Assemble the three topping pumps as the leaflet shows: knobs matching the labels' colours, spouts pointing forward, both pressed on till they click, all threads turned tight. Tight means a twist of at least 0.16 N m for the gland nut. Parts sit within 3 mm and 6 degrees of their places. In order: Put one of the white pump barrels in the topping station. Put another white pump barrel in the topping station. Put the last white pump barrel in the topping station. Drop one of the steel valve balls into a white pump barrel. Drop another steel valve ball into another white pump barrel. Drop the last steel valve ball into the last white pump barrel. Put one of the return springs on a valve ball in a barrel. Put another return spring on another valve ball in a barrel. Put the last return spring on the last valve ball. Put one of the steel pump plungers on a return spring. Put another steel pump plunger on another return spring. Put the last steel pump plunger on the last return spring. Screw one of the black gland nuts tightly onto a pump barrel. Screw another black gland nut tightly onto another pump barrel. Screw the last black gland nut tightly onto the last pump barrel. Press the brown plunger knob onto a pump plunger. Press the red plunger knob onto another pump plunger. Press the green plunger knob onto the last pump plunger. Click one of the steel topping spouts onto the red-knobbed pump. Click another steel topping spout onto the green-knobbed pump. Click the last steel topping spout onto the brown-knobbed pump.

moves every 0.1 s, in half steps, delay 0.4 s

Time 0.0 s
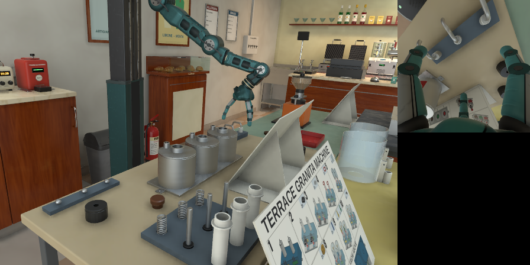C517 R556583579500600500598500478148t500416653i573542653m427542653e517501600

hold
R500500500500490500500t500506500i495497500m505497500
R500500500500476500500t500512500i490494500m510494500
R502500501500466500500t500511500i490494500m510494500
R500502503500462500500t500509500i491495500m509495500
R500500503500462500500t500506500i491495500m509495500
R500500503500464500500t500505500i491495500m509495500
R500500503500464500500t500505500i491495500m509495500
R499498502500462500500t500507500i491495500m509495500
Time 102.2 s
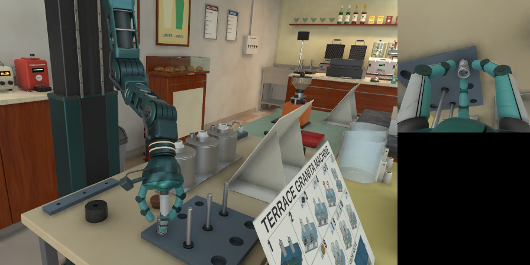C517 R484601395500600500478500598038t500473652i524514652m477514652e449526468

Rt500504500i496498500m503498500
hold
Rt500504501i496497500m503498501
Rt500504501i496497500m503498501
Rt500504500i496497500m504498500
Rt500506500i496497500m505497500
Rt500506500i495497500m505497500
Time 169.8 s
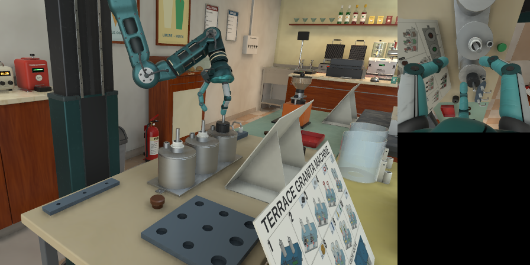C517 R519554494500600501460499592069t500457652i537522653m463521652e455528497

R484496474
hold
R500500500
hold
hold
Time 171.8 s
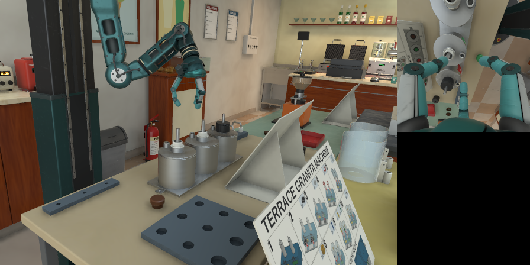C517 R495551503500600500442500581069t500457652i537522653m463521652e430530509

B450496582
B450496583
B451496581
R499500498 B451496580
B452496577
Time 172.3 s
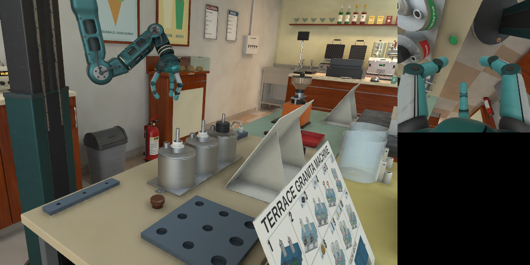C517 R469551537500600500421500561069t500457652i537522653m463521652e406530523

B455496574
B458496569
B460497563
B464497557
B468497552
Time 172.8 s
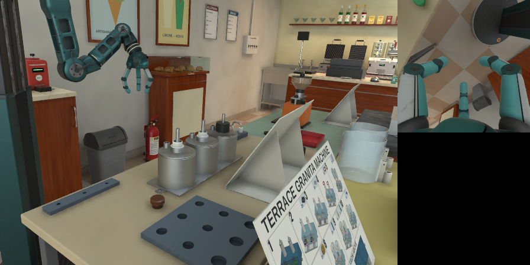C517 R433551563500600500406500534069t500457652i537522653m463521652e377530531

B472498545
R504500499 B476498535
B482498529
B487499522
B492499513
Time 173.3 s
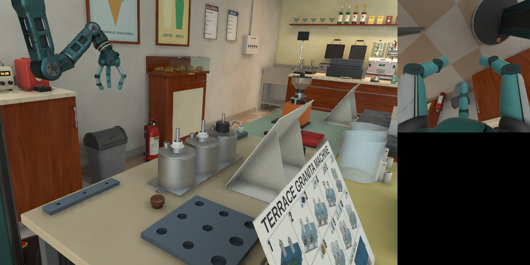C517 R400551575501600500401501510069t500457652i537522653m463521652e353530530

B497499506
B503499502
B510499501
B518499500
R504502501 B525499500
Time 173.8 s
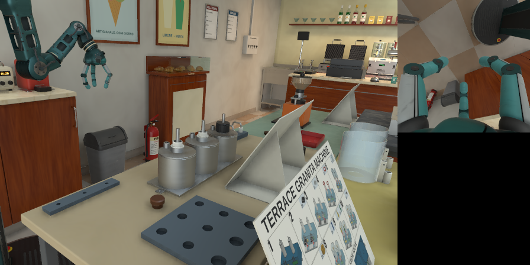C517 R385551577501600500400501501069t500457652i537522653m463521652e343530528

B532499501
B538499501
B544500499
B550500497
B556500494
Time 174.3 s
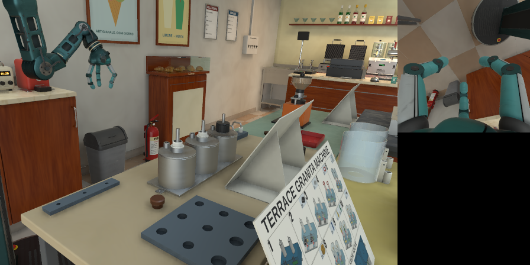C517 R392551579501600500400501503069t500457652i537522653m463521652e350530531

B560500492
B563500491
B567500490
B569500489
B571500487
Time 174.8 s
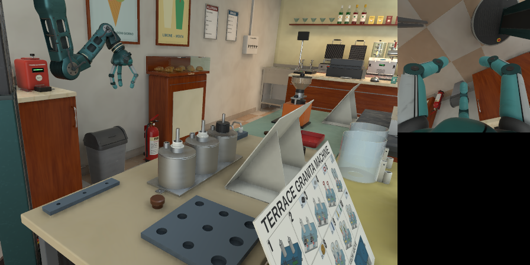C517 R416551589501600500400501506069t500457652i537522653m463521652e372530543

B572500486
B572500486
B572500485
B571500484
B569500484
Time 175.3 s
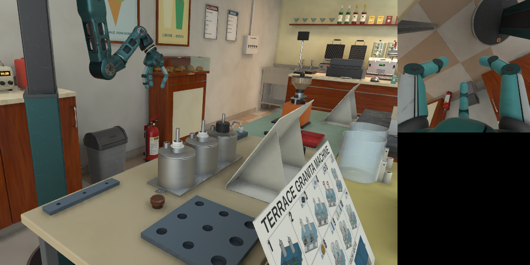C517 R451551603500600500401500510069t500457652i537522653m463521652e405530558

B566500485
B563500485
B559500486
B554500487
B549500488
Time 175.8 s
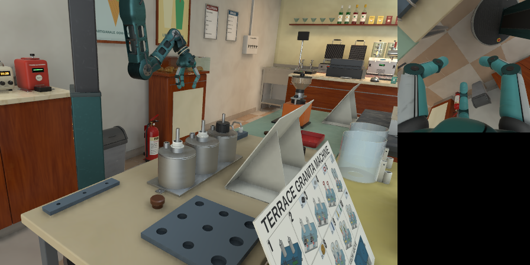C517 R490551616500600500401500516069t500457652i537522653m463521652e441530573

B543500489
B537500491
B530500493
B524500494
B517500496
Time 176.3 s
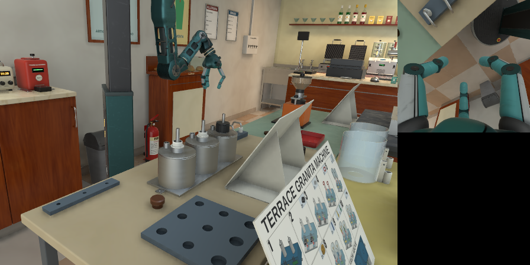C517 R521551624500600500402500520069t500457652i537522653m463521652e470530584

B509500498
hold
hold
R516514481
R543530463500502500500
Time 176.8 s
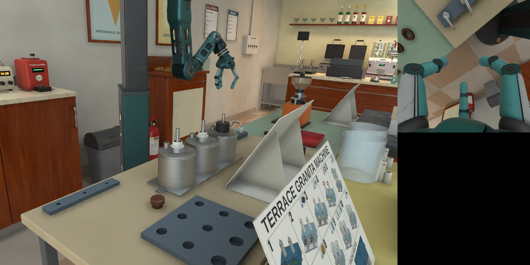C517 R537551627500600500403500523069t500457652i537522653m463521652e485530589

R564544450
R572548445500502500500
R571550441
R570550439501502497500
R568550440
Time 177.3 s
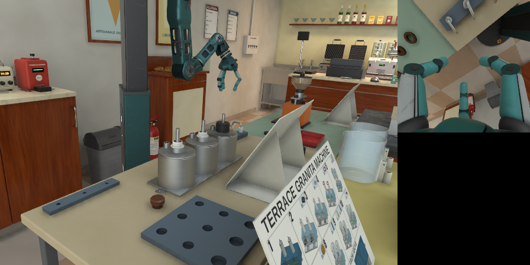C517 R542554623500600500403500523069t500457652i537522653m463521652e485530587

R571550441498502496500
R574550442498504496500
R574550442
R573550440499502498500
R571550441499502498500
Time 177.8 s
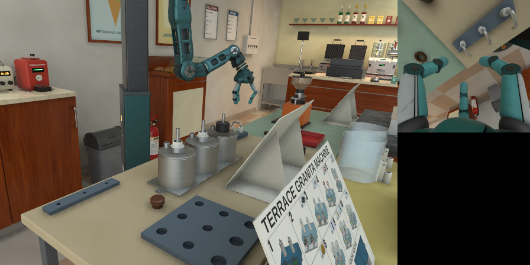C517 R561568608499600501403499525070t500457652i537522653m463521652e488530585

R571548441499502498500
R571548441499502498500
R570548444499502498500
R563548448499502498500
R548544463
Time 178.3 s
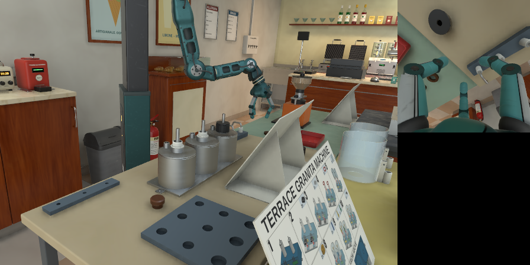C517 R580582592500600501404499528070t500457652i537522653m463521652e499528584

R533538476
R516522487
hold
R501500502499502498500
hold
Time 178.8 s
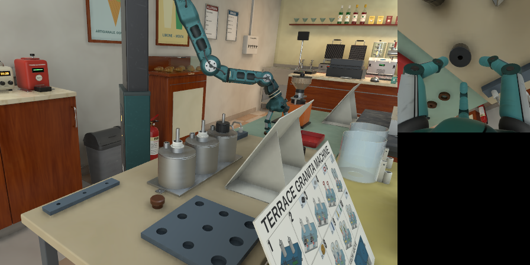C517 R597595578499600501404499529070t500457652i537522653m463521652e516522581

hold
hold
hold
hold
hold
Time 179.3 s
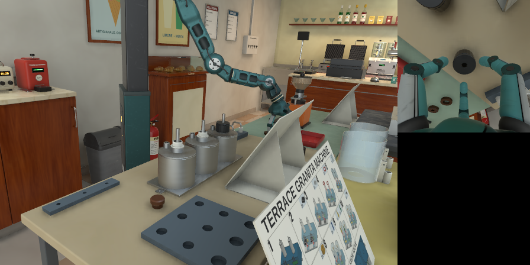C517 R599598577500600500405500530070t500457652i537522653m463521652e519521581

hold
R497522499
R496544500
R496540502
R498524501
R500510500
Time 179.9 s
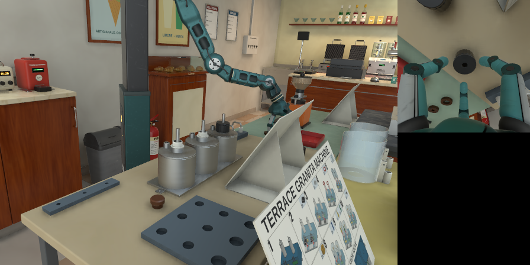C517 R599598577500600500405500530070t500457652i537522653m463521652e519521581

hold
hold
Rt500503500i497498500m502499500
Rt500505500i495497500m504498500
Rt500505500
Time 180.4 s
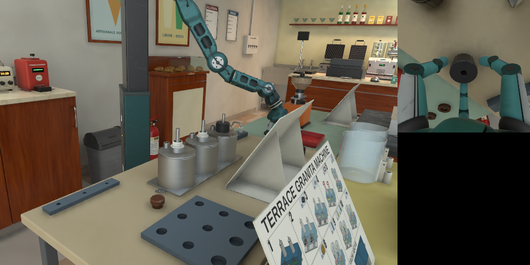C517 R599606577500600500405500530070t500457652i537522653m463521652e522519581

Rt500505500i495497500m504498500
Rt500505500i495497500m504498500
Rt500505500i495497500m504498500
Rt500505500i495497500m504498500
Rt500499500i499500499m504498500
Rt500503499i495497498m503498499
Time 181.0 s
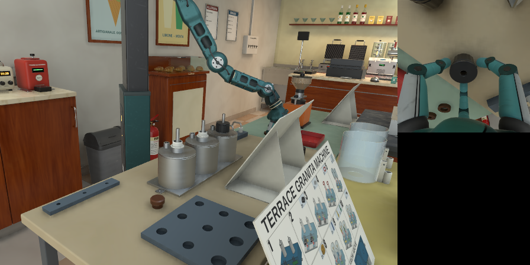C517 R599606577500600500405500530058t500463652i532518653m467519652e522519581

Rt500509497i489493496m509495497
Rt500514495i483490493m515491494
Rt500515495i482489493m517490493
R500498500
R500484500t500513496m516491494
R498468496
R489446483500510500500
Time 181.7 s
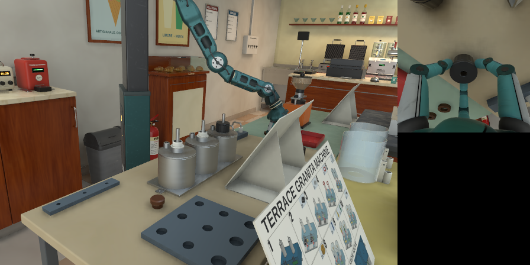C517 R599606577500600500405500530050t500467652i529517652m471517652e522519581

R476430462500520500500
R463432442500526500500
R452444429501528502500
R447456422501528502500
R443462419499528503500
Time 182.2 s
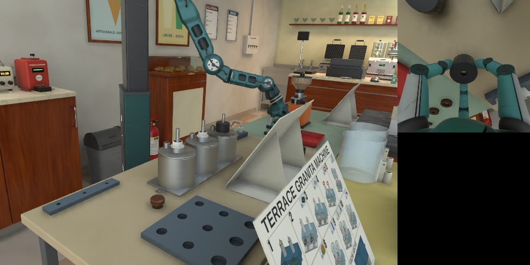C517 R597597574501600500406501535050t500467652i529516652m471517652e518521581

R439466419499528503500
R435468420500528500500
R434470423500526500500
R433470426498526501500
R431468426499528503500
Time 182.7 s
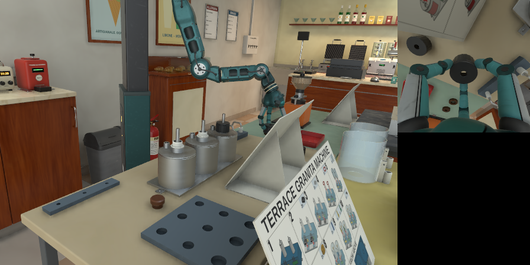C517 R584583554501600500418500557050t500467652i529516652m471517652e505527576

R430468429499528503500
R429468432499526503500
R425470433498526501500
R422470437500528500500
R421468439501528502500
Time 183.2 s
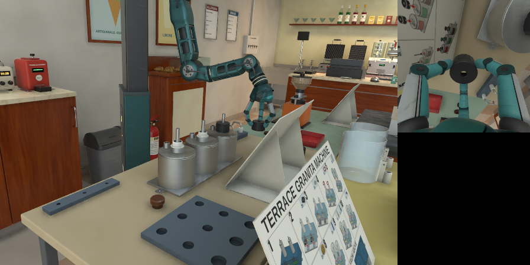C517 R566575534501600501435500576050t500467652i529516652m471517652e495529574

R419468440499526503500
R418468442499526503500
R415468446499528503500
R416468448498528501500
R414468448500526500500
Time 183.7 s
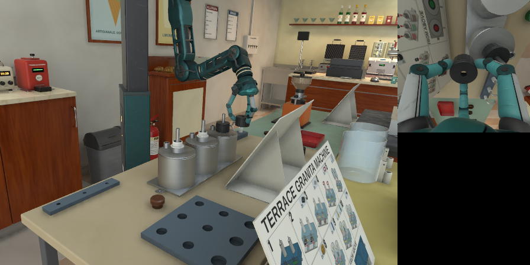C517 R545566516501600501457500590050t500467652i529516652m471517652e489530572

R411470452501526502500
R410480454499528503500
R419494460499526503500
R450514477
R484530493500504500500
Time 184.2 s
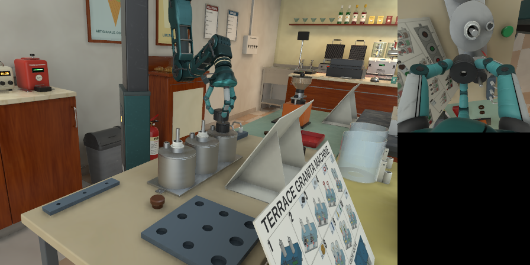C517 R522558502501600501481500598050t500467652i529516652m471517652e486530569

R500538500
R503538501
R501524502
R500508500498500501500
R500500500
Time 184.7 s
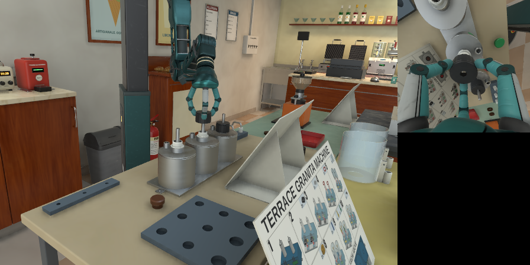C517 R508560495501600501495499600050t500467652i529516652m471517652e484530567

hold
hold
hold
hold
R499504503
R497506503
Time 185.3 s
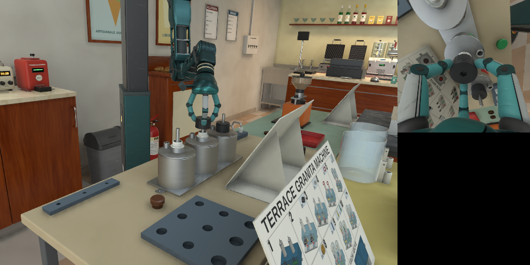C517 R508564495501600500495500600050t500467652i529516652m471517652e483530570

R499508503
R500508500
R500510500
R500510500
R500508500
R500506500
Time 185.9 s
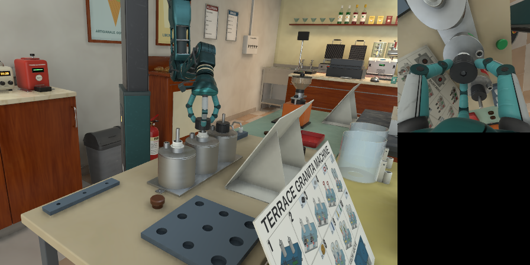C517 R508566496501600500495500600050t500467652i529516652m471517652e483530570

hold
hold
hold
R500518500
R500536500
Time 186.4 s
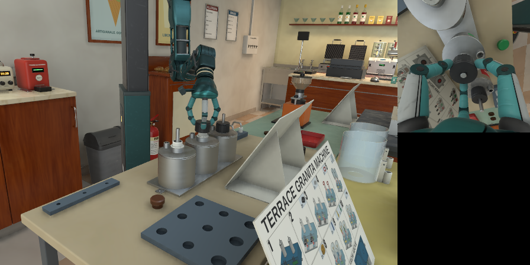C517 R508568496500600500495500600050t500467652i529516652m471517652e482530571

R498532501
R498516501500508500500
R498506501501544502500
R498502501501582502500
R497502499500602500500i484489494m517491494
R497502499500600500500
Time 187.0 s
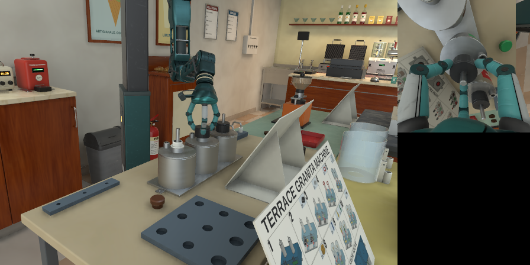C517 R508573496501600500495500600050t500467652i528516652m471517652e482530572

R497502499501564502500
R497502499501524502500
hold
hold
Rt500509498i487492496m513493496
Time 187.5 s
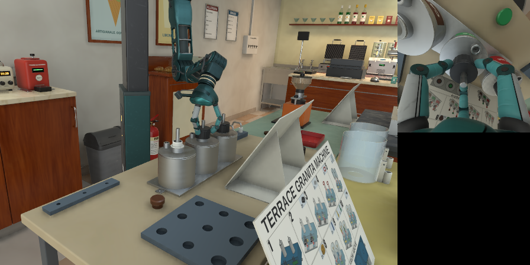C517 R508574496501600500559500581050t500467652i528516652m471517652e486529566

R497500499t500503499i496497499m505497499
R497504499t500499500i501500500m499500500
R499508498t500499500
R499510498t500498500i501501500m499501500
R503508497t500497500i501501500m498501500
R507504484t500494500i505503500m495503500
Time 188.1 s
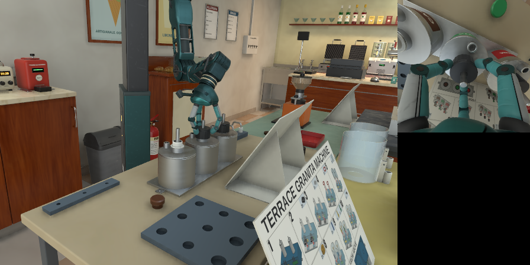C517 R508574496500600500567500574051t500467652i529517653m470517652e487529565

R517502474i506503500
R554500480t500496500i504502499m497502500
R581500497
R526500522i494497499
R450502548i496498500
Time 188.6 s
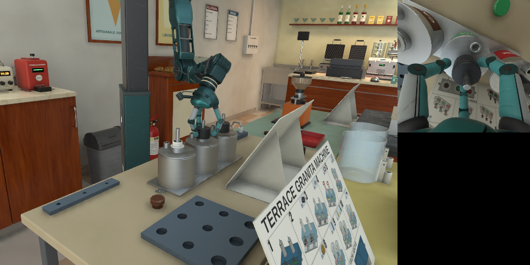C517 R509576494500600500567500574063t500462652i537521653m466520652e488529564

R420500574
R424500585t500504500
R458500519t500509499
R486500434t500503500
R485502389
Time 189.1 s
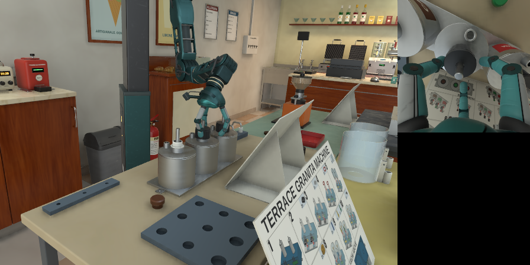C517 R512576498500600499567501574072t500452653i537521652m464521652e489529564

R468502390t500499500m507496499
R504500455m510494499
R558496522m504498500
R597496543m501500500
R611496528i493496499
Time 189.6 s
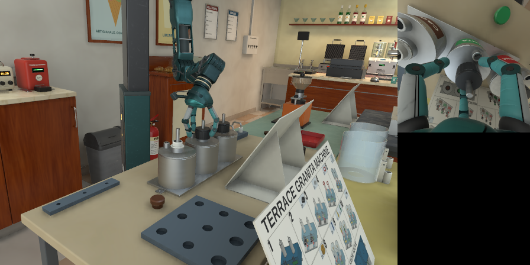C517 R503576491500600500567500574070t500460652i536521652m460523653e486529565

R543500526i490494499
R456504540
R416502564i499500500
R419502582t500505500
R454500525t500509499
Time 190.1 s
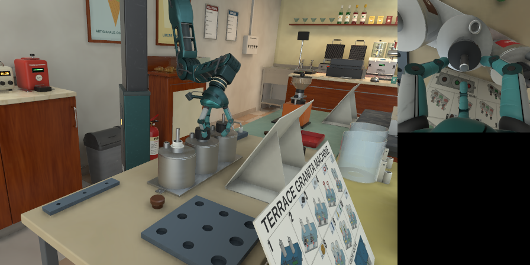C517 R519575494500600499567501574067t500459652i537522652m465520652e493527560

R487498441t500503500
R486500391
R471502385t500499500
R502502447m511494499
R557496518m504498500
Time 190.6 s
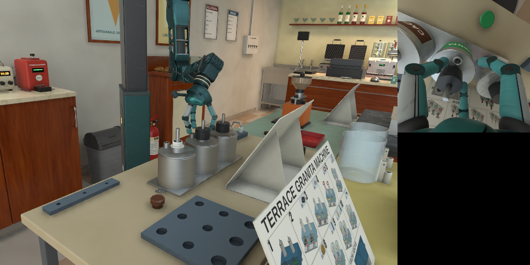C517 R503576504501600500567499574068t500459652i535520652m461522653e483530573

R598494544m501500500
R612494532
R545498527i489494499
R458506539i495497499
R417504562i499499500
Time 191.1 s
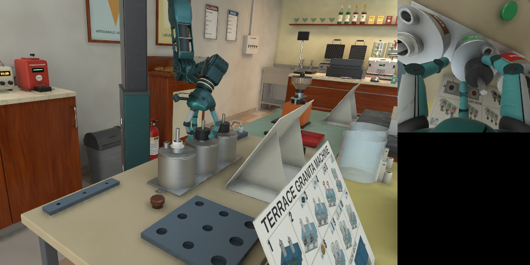C517 R508576490500600501567499574072t500459652i544526653m465520652e488528561

R417502583t500505500
R452500526t500509499
R486498443t500504500
R487500393t500501500
R470502383t500499500
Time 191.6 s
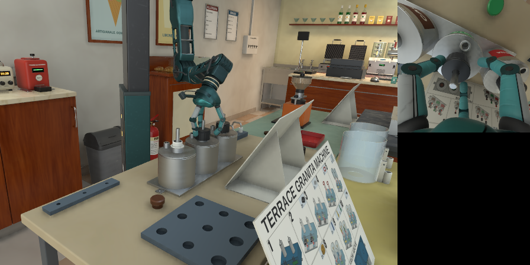C517 R508576501500600500567500574069t500453653i535520652m465520652e486530569

R504502445m511494499
R556496516m505497499
R598494544i501500500m501499500
R620494529i493496499
R587498506i489494498
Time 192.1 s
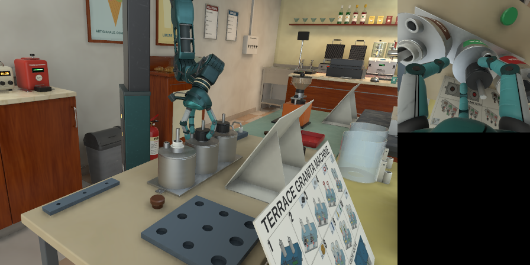C517 R502576487500600501567500574067t500459652i535520652m463522653e487528561

R536504492i495497499
Ri499499500
R490498497
hold
hold
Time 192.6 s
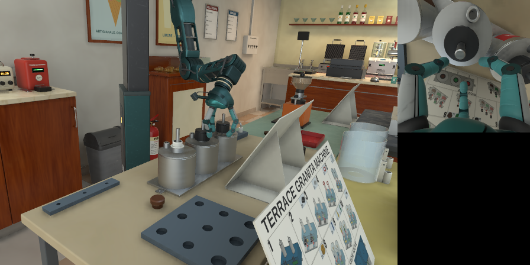C517 R522576493499600499567501574066t500459652i536521652m465520652e494527559

R504500505
R505500502
R501500502
R496500502
hold
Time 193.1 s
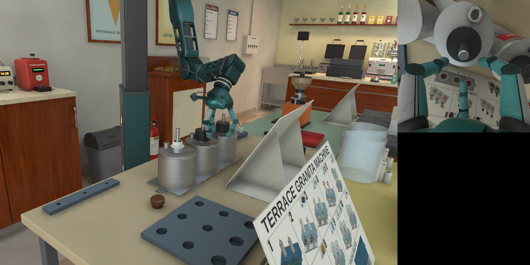C517 R521575493500600500567500574065t500459652i535520652m465520652e495526558

hold
R495500504
R460500518
R423500540
R416500569
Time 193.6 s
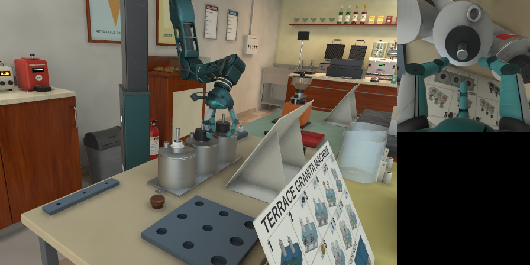C517 R521575493500600500567500574065t500459652i535520652m465520652e494527559

R427502581
R462500518t500508499
R487500436t500503500
R483500390t500501500
R467498382t500499500
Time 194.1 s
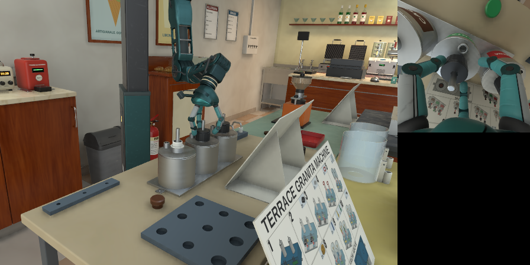C517 R507576503501600500567500574068t500455653i535520652m465520652e486530569

R502502445m510494499
R558500515
R599496542m501499500
R618496534
R551498531i491495499
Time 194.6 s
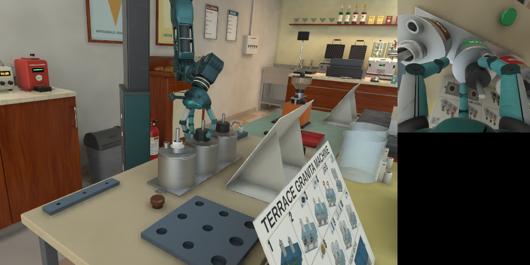C517 R501576487500600501567499574067t500459652i535520652m463522653e487528562

R461504542
R418504564i499499500
R405506586t500502500
R439504536t500510500m499500500
R478496451
